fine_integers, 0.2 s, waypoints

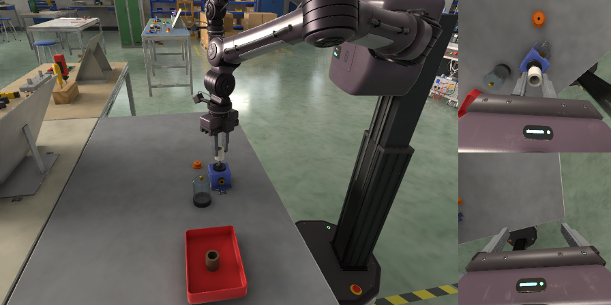R 553 -268 1125, 0 0 -100, 0 -100 0, 110. L 530 190 977, 0 0 -100, -73 -68 0, 29. Camera 523 923 1400, -3 -86 -51, -100 2 2
55258,-26844,112478,-31406,0,23,11000,52984,18994,97687,28815,-12495,-77,2898

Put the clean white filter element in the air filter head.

55273,-26843,112451,-31398,5,20,11000,52974,19003,95087,28898,-12482,-7,2411
